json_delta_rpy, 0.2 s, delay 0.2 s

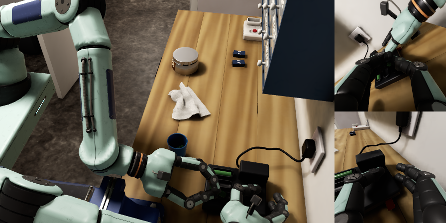R 901 -122 43, 44 80 -41, 86 -51 -7, 28, tips 0 -27 177, 15 24 178, -15 24 178. L 762 -144 86, 93 2 -38, -19 -83 -52, 0, tips 0 10 177, 15 -2 175, -15 -16 179. Camera 727 -585 805, -11 69 -72, 99 15 -1

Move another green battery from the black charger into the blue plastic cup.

{"right": {"position": {"x": 0.0, "y": 0.1, "z": 0.0}, "grip": 0.18}, "left": {"position": {"x": -2.3, "y": 0.7, "z": 9.5}}}
